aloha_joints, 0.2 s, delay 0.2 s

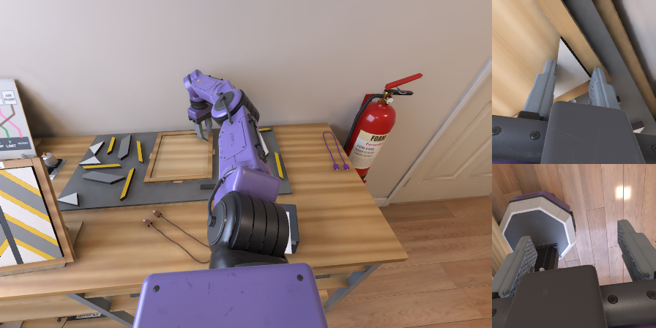R joints 169 -16 -18 130 40 -55 -19, 377 -312 146, 0 0 -100, 0 -100 0, 94. L joints 150 83 -117 36 86 -92 47, -63 840 34, 0 0 -100, 69 73 0, 39. Torso joints 635. Base. Head 86 45. Camera 56 81 594, 5 71 -71, 100 -7 0
[2.621, 1.445, -2.037, 0.634, 1.503, -1.599, 0.815, 0.42, 2.956, -0.273, -0.319, 2.268, 0.690, -0.962, -0.328, 1.00, 0.635, 0.000, 0.000, 0.000, 1.500, 0.785]

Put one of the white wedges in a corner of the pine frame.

[2.621, 1.452, -2.046, 0.623, 1.513, -1.605, 0.820, 0.49, 2.956, -0.273, -0.319, 2.268, 0.690, -0.963, -0.327, 1.00, 0.635, 0.000, 0.000, 0.000, 1.500, 0.785]
